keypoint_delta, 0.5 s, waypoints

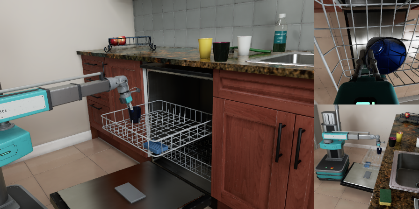R -176 463 1456, 26 96 6, 63 -12 -77, 4. Camera 1062, -1 28 96, 100 4 0

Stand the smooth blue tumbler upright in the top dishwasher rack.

R501514500501499497496500504
